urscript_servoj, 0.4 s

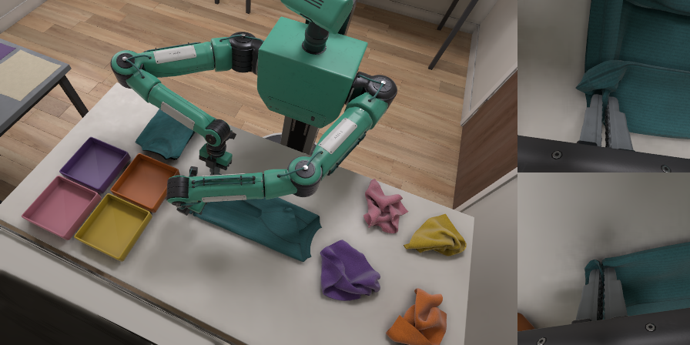R joints 94 51 -108 135 -113 77 88, 447 -195 17, 25 0 -97, 1 100 0, 4. L joints 85 -15 -93 49 97 -90 -117, 600 -196 18, -17 -1 -98, 0 100 -1, 5. Torso joints 508. Base. Camera 931 157 1049, -47 -17 -86, -40 91 4
servoj([1.6445, 0.8933, -1.8807, 2.3499, -1.9746, 1.3458, 1.5292]) # right
rq_move(246) # right
servoj([1.4859, -0.2576, -1.6209, 0.8472, 1.6851, -1.5635, -2.0438]) # left
rq_move(243) # left
set_torso([0.508])
set_base([0.000, 0.000, 0.0000])

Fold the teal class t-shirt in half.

servoj([1.6791, 0.8672, -1.8469, 2.3519, -1.9070, 1.3942, 1.5430]) # right
servoj([1.5099, -0.2203, -1.5910, 0.9091, 1.6912, -1.5740, -2.0106]) # left
rq_move(245) # left
set_base([0.000, 0.000, 0.0003])
